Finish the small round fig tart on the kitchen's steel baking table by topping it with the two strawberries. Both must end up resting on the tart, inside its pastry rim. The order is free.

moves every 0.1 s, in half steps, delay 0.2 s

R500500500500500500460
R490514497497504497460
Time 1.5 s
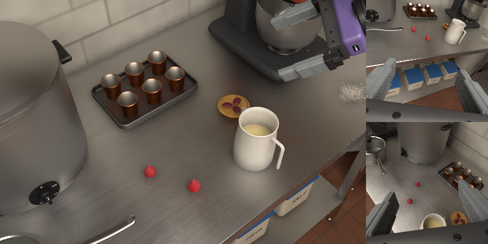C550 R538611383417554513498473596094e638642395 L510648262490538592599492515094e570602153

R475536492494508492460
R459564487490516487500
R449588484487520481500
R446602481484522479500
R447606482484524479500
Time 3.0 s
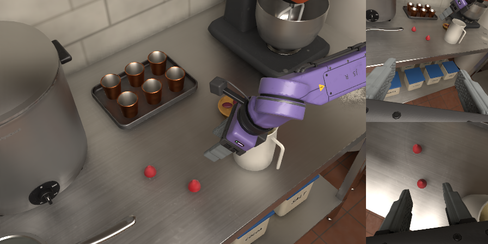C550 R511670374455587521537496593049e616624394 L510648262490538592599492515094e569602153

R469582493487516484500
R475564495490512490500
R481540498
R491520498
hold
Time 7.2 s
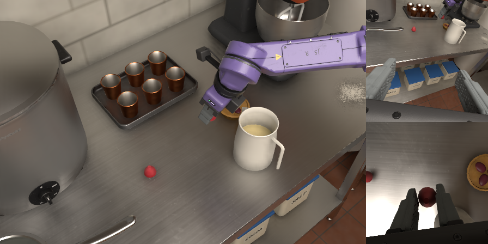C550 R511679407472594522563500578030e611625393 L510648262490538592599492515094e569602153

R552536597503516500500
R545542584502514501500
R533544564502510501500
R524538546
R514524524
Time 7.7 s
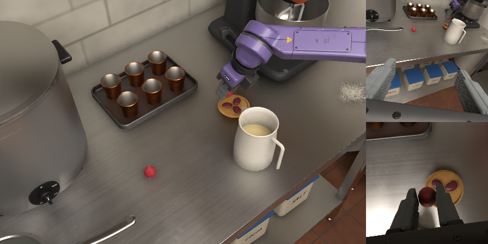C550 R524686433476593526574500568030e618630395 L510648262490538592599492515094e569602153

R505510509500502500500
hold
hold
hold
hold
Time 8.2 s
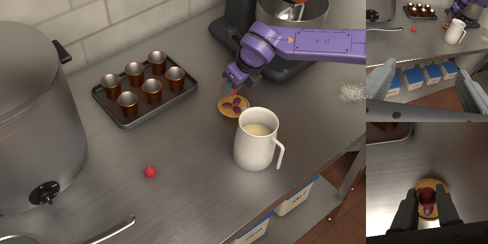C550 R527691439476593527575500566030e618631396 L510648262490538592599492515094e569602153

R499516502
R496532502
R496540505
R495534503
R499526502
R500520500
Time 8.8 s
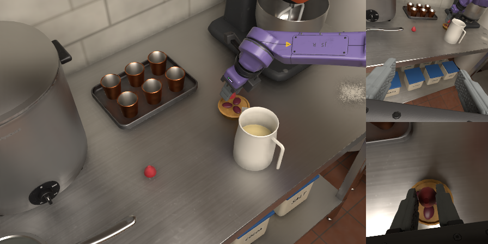C550 R526696439476593527576500566030e617631395 L510648262490538592599492515094e569602153

hold
hold
R500500500
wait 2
R500500500500500500520
hold
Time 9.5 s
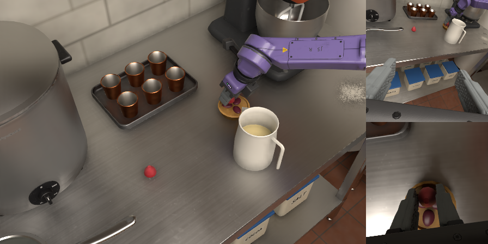C550 R526700440476593527576500566030e616632395 L510648262490538592599492515094e569602153

hold
hold
R500488500
R501468498
R489448491
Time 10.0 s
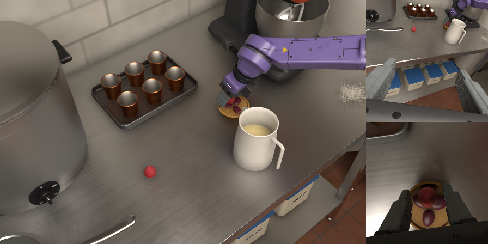C550 R526700440476593527576500566050e616632395 L510648262490538592599492515094e569602153

R468438476
R442444457501496498500
R420458440501492498500
R410474426500486500500
R408484419502484501500
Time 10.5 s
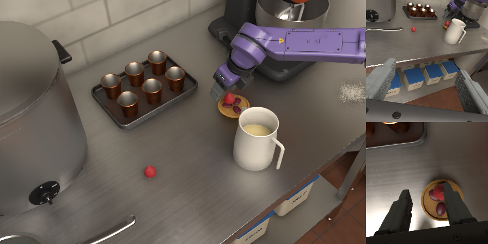C550 R519689435476593527575500567050e613629394 L510648262490538592599492515094e569602153

R415492415502482501500
R420496411502482501500
R424500407499482502500
R427502403499482502500
R429508400500482500500
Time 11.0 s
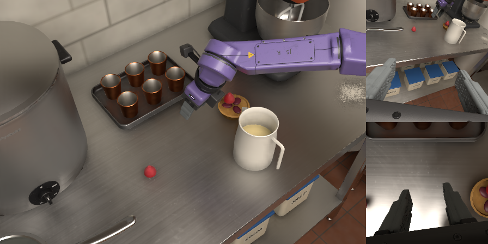C550 R499686416473593524565499576050e598624389 L510648262490538592599492515094e569602153

R433512399502482501500
R438516402502484501500
R443518412500484503500
R449520427499488502500
R456522443499490502500
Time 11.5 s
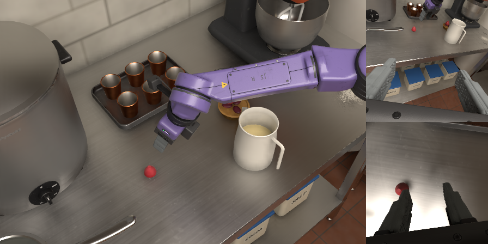C550 R484688393469593521554499584050e585623381 L510648262490538592599492515094e569602153

R471518463
R486510483
hold
hold
hold
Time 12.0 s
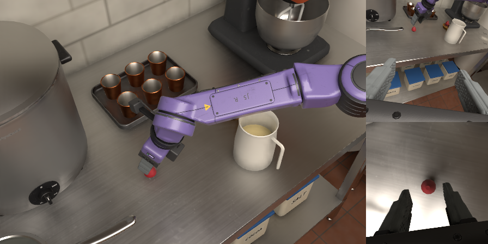C550 R476692383468593519550500587050e576625374 L509648262490538592599492515094e569602153

hold
R495522503500500500497
R492544506500500500496
R489558507
R489554507500500500497
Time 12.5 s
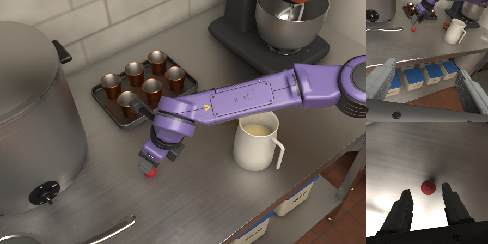C550 R476693383467593519550500587047e576626374 L510648262490538592599492515094e569602153

R493544505
R495532503500500500497
R499520502
R499510502
hold
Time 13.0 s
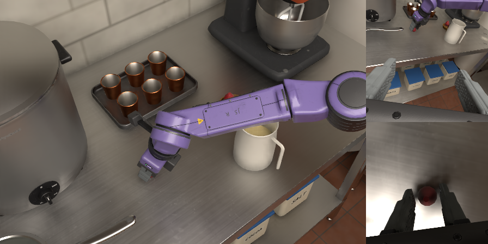C550 R474705385468593518550500587040e573632371 L510648262490538592599492515094e569602153

hold
hold
R500500500500500500497
R500500500500500500496
hold
R501500498500500500497
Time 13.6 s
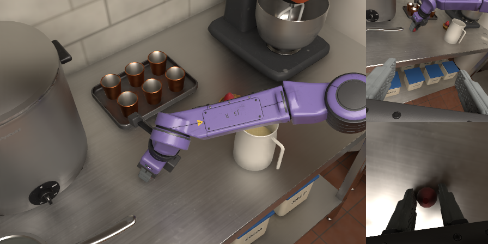C550 R474706385468593518550500587036e572633371 L510648262490538592599492515094e569602153

hold
R500498500500500500497
hold
hold
R500500500500500500497
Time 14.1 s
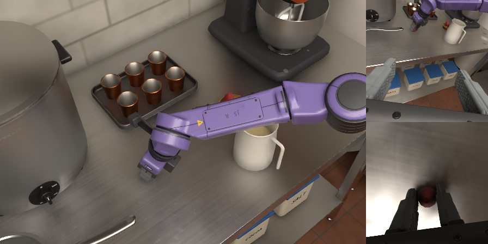C550 R474706385468593518550500587031e572633371 L510648262490538592599492515094e569602153

hold
hold
R505478497
R513452497
R526422506500502500500
R543410517500504500500
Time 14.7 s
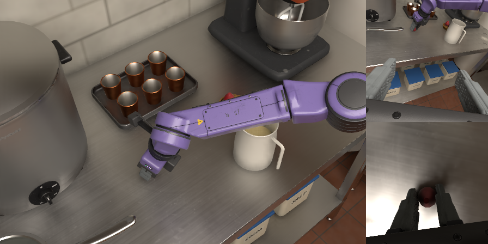C550 R474704385468593518550500587029e573633371 L509648262490538592599492515094e569602153

R562410535500508497500e562458548
R576420552498512496500
R588438570498516496500
R593452579497516497500
R596470584498518496500
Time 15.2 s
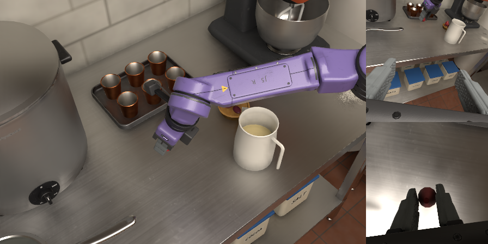C550 R486685391470593520555500584029e584623381 L510648262490538592599492514094e569602153

R598482586497518495500
R598496588498518496500
R597504590498516496500
R597518590498516496500
R594528587497516495500
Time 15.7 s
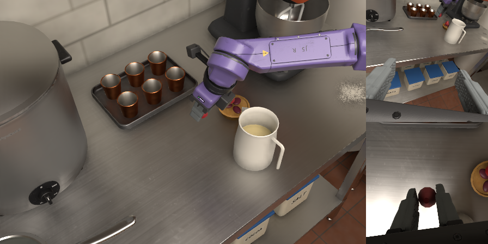C550 R508679411474594522565500576029e604622391 L510648262490538592599492514094e569602153

R586538578498516496500
R576542568498514496500
R559544551500510497500
R542540537498508499500
R523526519
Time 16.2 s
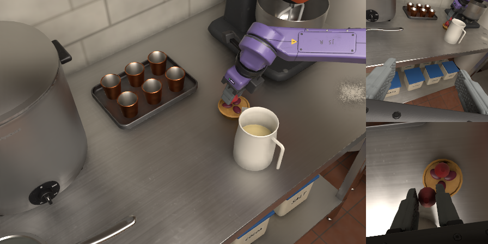C550 R528687429479595523574500568029e620629396 L510648262490538592599492515094e569602153

R511512509501502498500
hold
hold
hold
R500516500
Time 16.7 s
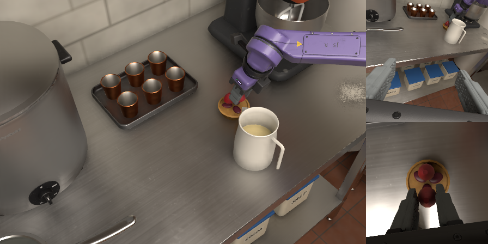C550 R532691432480595523575499566029e623632396 L510648262490538592599492515094e569602153

R500532500
R500542500
R500536500
R500528500
R500518500
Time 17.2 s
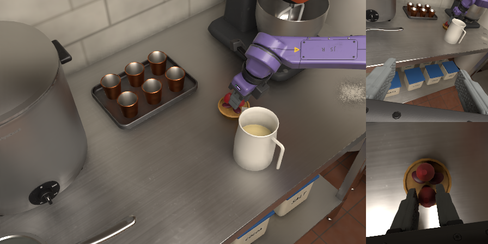C550 R532697432481595523575499566029e623633396 L510648262490538592599492515094e569602153

R500510500
hold
hold
hold
R501500498499500502520
hold
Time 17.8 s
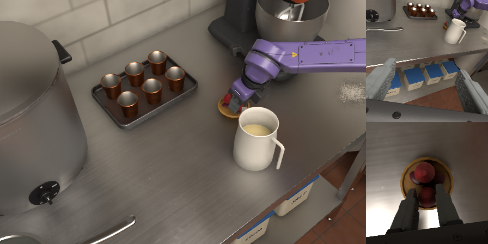C550 R532700433480595524575499566029e622633396 L510648262490538592599492515094e569602153

hold
hold
R500490500
R500472500
R500448500
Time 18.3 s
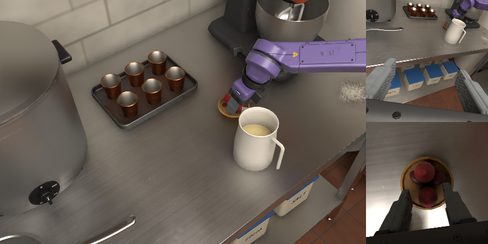C550 R532700432480595523575500566049e622633396 L510648262490538592599492515094e569602153

R501428498
R505414494
R511408486
R519410477
R524416471
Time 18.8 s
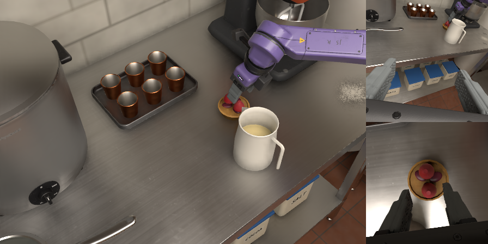C550 R533686432479595523575500566049e624632396 L510648262490538592599492515094e569602153

R527428470
R524442473
R518462481
R509482489
hold
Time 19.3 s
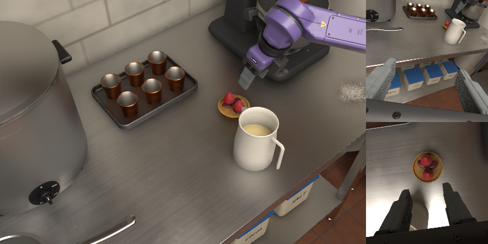C550 R538669426479595523575501566049e629634396 L510648262490538592599492514094e569602153

hold
hold
hold
hold
hold
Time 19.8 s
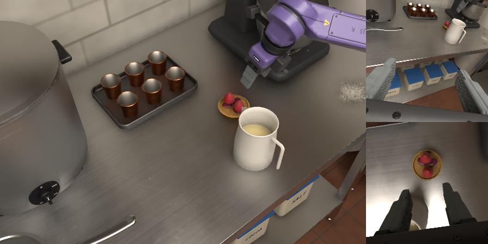C550 R538668425480595523575500566049e630634396 L510648262490538592599492515094e569602153

hold
hold
hold
hold
hold
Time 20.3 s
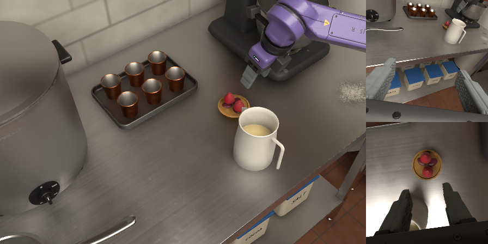C550 R539668425480595523575500566049e630634396 L510648262490538592599492515094e569602153

done
